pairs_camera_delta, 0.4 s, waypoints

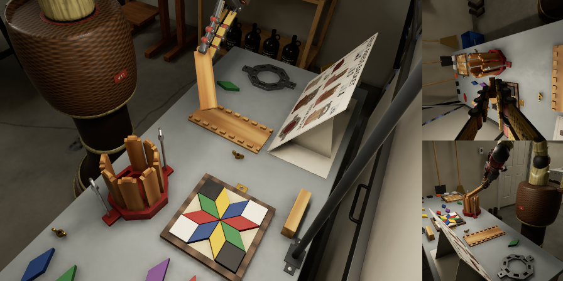R -11 -230 717, -43 89 16, 39 2 92, 11. Base. Camera 719, 3 -66 -75

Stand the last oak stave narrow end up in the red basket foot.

position x=-78 y=+21 z=-67 rotation rx=+17.7 ry=-28.3 rz=-6.6 grip=-11 | base forward=+0 left=+0 turn_left=+0.0
